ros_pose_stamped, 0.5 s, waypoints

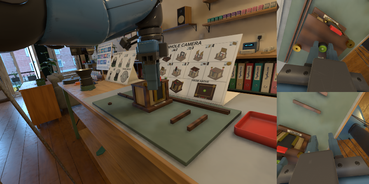R 416 -81 144, 0 0 -100, -84 -55 0, 30. L 516 55 140, 0 0 -100, -94 -35 0, 24. Base. Camera 147 -376 240, 55 78 -28, 79 -60 -11
right_pose: {position: {x: 0.4157, y: -0.0809, z: 0.1435}, orientation: {x: 0.880, y: -0.476, z: 0.000, w: 0.002}}
right_gripper: {position: 0.0296}
left_pose: {position: {x: 0.5161, y: 0.0546, z: 0.1401}, orientation: {x: -0.821, y: 0.571, z: 0.003, w: 0.001}}
left_gripper: {position: 0.0241}
base: {forward: 0.0000, left: 0.0000, turn_left: 0.000}

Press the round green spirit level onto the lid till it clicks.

right_pose: {position: {x: 0.4156, y: -0.0808, z: 0.1436}, orientation: {x: 0.880, y: -0.476, z: 0.001, w: 0.002}}
left_pose: {position: {x: 0.5143, y: 0.0540, z: 0.1333}, orientation: {x: -0.821, y: 0.572, z: 0.003, w: 0.001}}
left_gripper: {position: 0.0000}
base: {forward: 0.0002, left: 0.0001, turn_left: 0.000}
